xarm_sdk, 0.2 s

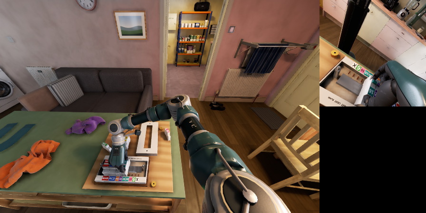R 429 -70 888, -4 -5 -100, -76 66 0, 24, tips 14 18 124, 15 69 124, 7 45 63, -10 43 56, -22 41 51. Base. Camera 116 -57 1492, 61 -49 -62, -63 -78 0
arm.set_servo_cartesian([429.5, -69.9, 888.0, -179.8, -3.4, -131.0])
arm.set_gripper_position(215)
arm.move_thumb(14.3, 17.6, 123.6)
arm.move_index(14.6, 68.8, 124.0)
arm.move_middle(6.7, 45.1, 62.8)
arm.move_ring(-9.9, 43.0, 55.9)
arm.move_little(-21.7, 41.3, 50.7)
base.move(0.0, 0.0, 0.0)

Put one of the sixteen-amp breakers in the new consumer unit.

arm.set_servo_cartesian([428.3, -72.5, 881.6, -180.1, -4.1, -130.7])
arm.set_gripper_position(77)
arm.move_thumb(16.8, 42.4, 118.8)
arm.move_index(18.0, 48.2, 118.3)
arm.move_middle(6.7, 45.1, 62.7)
arm.move_ring(-10.2, 42.4, 56.1)
arm.move_little(-21.4, 41.3, 50.7)
